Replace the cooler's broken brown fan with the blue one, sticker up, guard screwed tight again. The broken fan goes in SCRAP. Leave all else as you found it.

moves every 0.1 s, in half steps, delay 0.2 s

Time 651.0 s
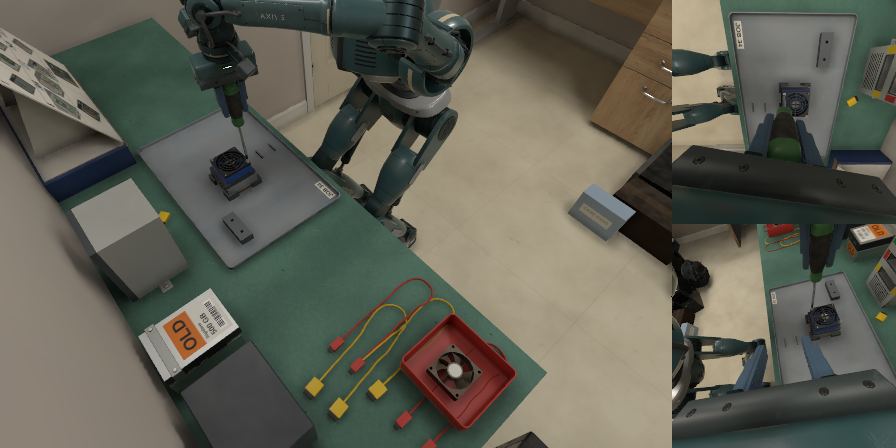C555 R440636460546571446423500436049e411615562 L447636420500600500416501445029e522585413

L499510498500494500500
L500508500500538500500
L501504502500568500500e499510489
L501504502500550500500
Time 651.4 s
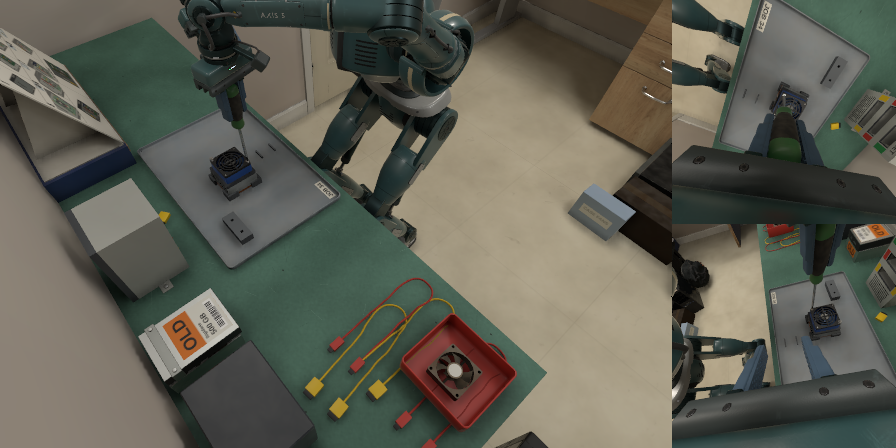C555 R440636460546571446423500436049e411615562 L447637420500600500438500421029e522584414

L500504500500520500500
hold
hold
L500504500500544500500
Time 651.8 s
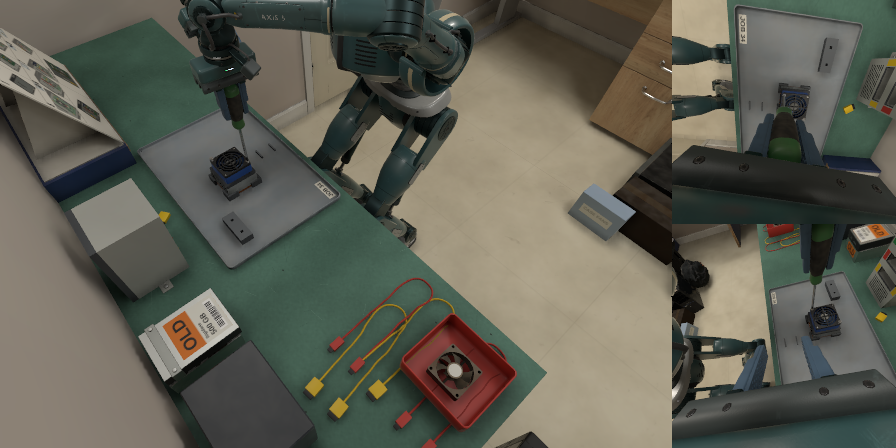C555 R440636460546571446423500436049e411615562 L447638420500600500416500446029e522585413

L501504502500586500500
L502506499500606500500e499520483
L502506499500616500500
L502506499500620500500
